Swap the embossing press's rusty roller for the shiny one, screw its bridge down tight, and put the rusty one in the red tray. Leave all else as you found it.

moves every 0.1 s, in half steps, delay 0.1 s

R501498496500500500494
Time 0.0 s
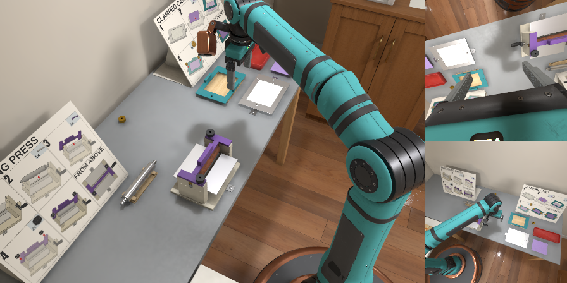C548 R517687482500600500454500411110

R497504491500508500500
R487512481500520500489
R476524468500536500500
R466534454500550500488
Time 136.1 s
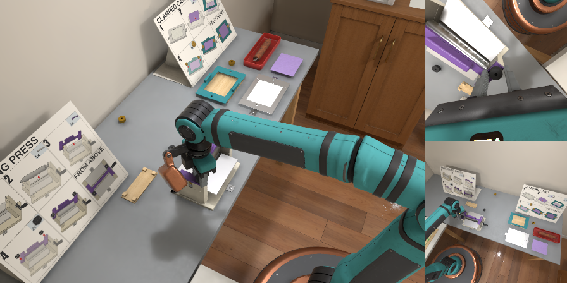C548 R487721409500600500556500417034

R502498499500358500500
R502498499500358500500
R501498498501358498500
R500498500501356498500
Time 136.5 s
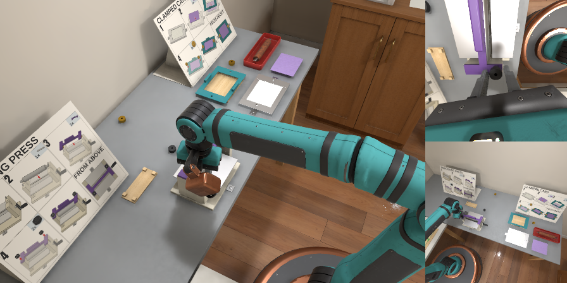C548 R487721409499600500597501475034

R500498500501356498500
R502498501500364500500
R502498499500404500500
hold
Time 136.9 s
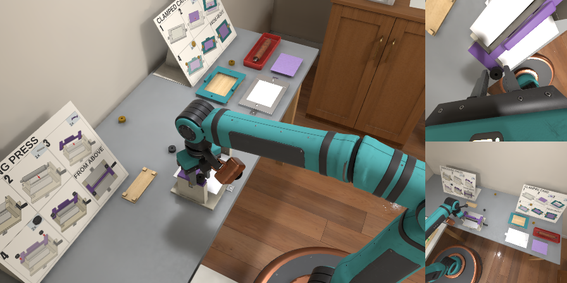C548 R487721409500600500579500561034

hold
R501498498500496500466
hold
hold
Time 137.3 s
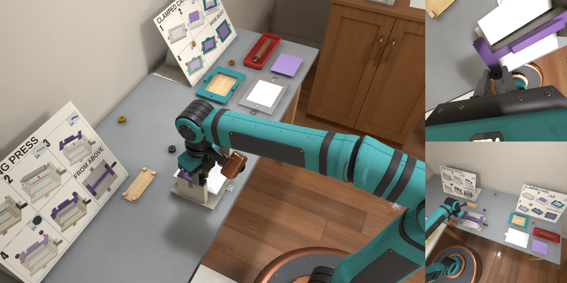C548 R487721409500600500570500572026

hold
R502498499500508500500
R502498499500544500500
R502498499500588500500
R502498499500620500500
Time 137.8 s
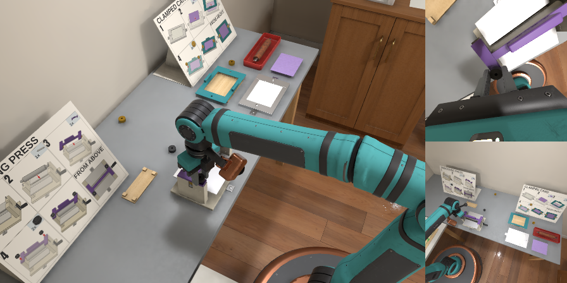C548 R487721409500600500575500566026

R502498499500634500500
R502498499500638500500
R502498499500640500500
R502498499500640500500
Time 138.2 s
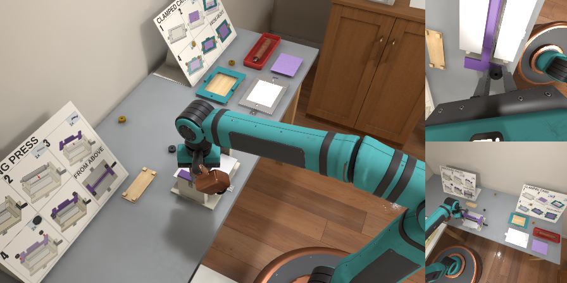C548 R487721409500600500599500489026

R502498499500640500500
R502498499500640500500
R502498499500640500500
R502498499500640500500
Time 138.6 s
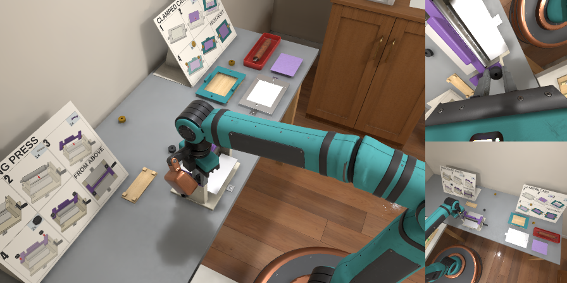C548 R487721409500600500560500420026

R502498499500640500500
R502498499500640500500
R502498499500640500500
R502498499500640500500
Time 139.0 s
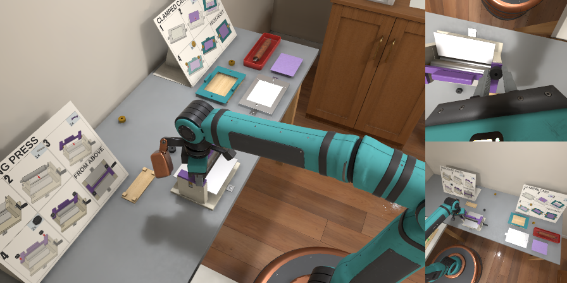C548 R487721409500600500483500401026

R502498499500640500500
R502498499500640500500
R502498499500640500500
R502498499499640502500
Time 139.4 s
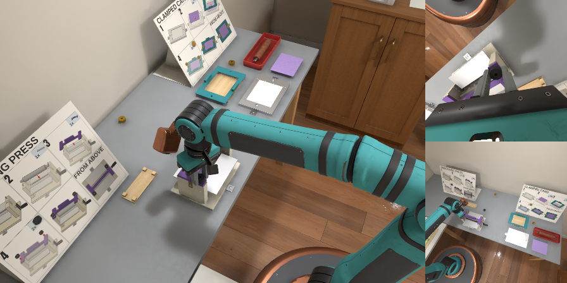C548 R487721409500600500416500445026

R502498499500640500500
R502498499500640500500
R502498499500640500500
R501498498500640500500
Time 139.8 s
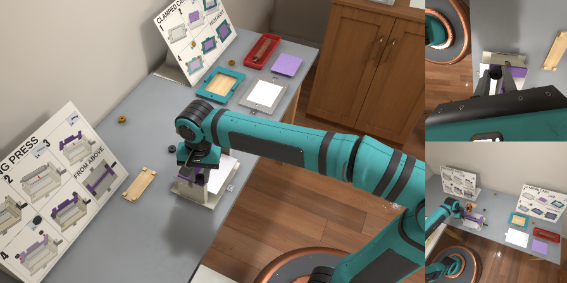C548 R487721409500600500403500523026

R501498498500640500500
R501498498500640500500
R501498498500640500500
R501498498500640500500
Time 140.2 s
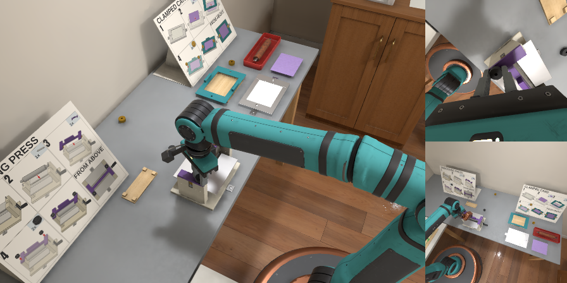C548 R487721409500600500451500587026

R501498498500634500500
R501498498500608500500
R501498498500574500510
R501498498500540500508
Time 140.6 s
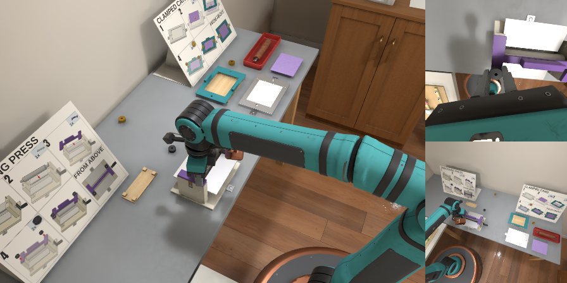C548 R487721409500600500520500598026

R501498498500518500500
hold
hold
hold
